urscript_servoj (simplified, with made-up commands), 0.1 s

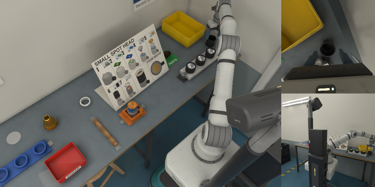R joints 50 55 48 0 77 -27, 521 -554 77, 1 -1 -100, -40 -92 0, 72. Torso joints 397. Base. Camera -60 553 1120, 43 -37 -83, -65 -76 1
servoj([0.8781, 0.9600, 0.8350, 0.0032, 1.3362, -0.4718])
rq_move(87)
set_torso([0.397])
set_base([0.000, 0.000, 0.0000])

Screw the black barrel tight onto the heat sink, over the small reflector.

servoj([0.8751, 0.9736, 0.8580, 0.0034, 1.2994, -0.4691])
